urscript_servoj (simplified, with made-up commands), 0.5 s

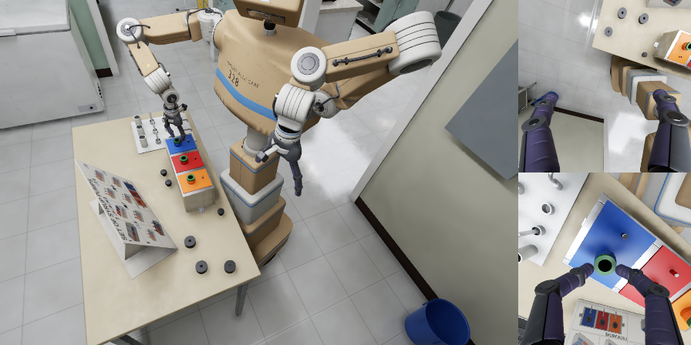R joints 82 40 -118 124 -65 -23 67, 253 -268 181, 0 0 -100, -21 98 0, 29, tips 0 -23 146, 0 22 147. L joints -9 146 26 126 -54 46 -110, 287 332 517, 0 0 -100, 0 -100 0, 126, tips 0 75 146, 0 -74 147. Torso joints 665. Base. Camera 688 586 1093, -49 -39 -78, -71 70 10
right: servoj([1.4225, 0.7051, -2.0509, 2.1589, -1.1392, -0.4054, 1.1776])
right: rq_move(197)
right: set_thumb([0.000, -0.023, 0.146])
right: set_index([0.000, 0.022, 0.147])
left: servoj([-0.1488, 2.5552, 0.4512, 2.2026, -0.9436, 0.8114, -1.9124])
left: rq_move(0)
left: set_thumb([0.000, 0.075, 0.146])
left: set_index([0.000, -0.074, 0.147])
set_torso([0.665])
set_base([0.000, 0.000, 0.0000])

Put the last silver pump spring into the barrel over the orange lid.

right: servoj([1.4440, 0.7973, -2.0591, 2.2127, -1.1437, -0.4090, 1.1337])
right: rq_move(194)
right: set_index([0.000, 0.023, 0.147])
left: servoj([-0.1479, 2.5550, 0.4516, 2.2037, -0.9436, 0.8116, -1.9116])
set_base([0.000, 0.000, -0.0004])
